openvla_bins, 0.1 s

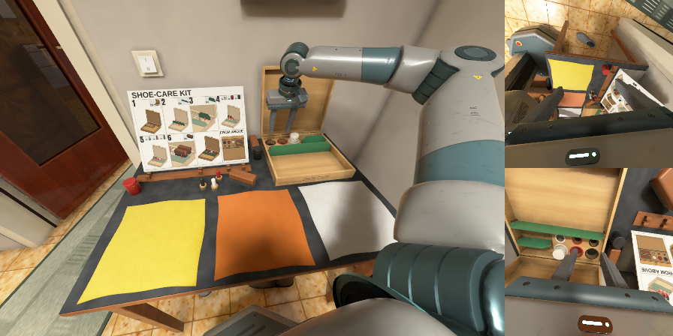R 109 -154 679, -3 55 84, -99 9 -10, 56. L -526 -21 290, 45 50 74, -45 -59 67, 128. Head -26 41. Camera 460, 0 -75 -66

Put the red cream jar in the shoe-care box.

114 132 123 128 128 128 112 128 128 128 128 128 128 255 128 128
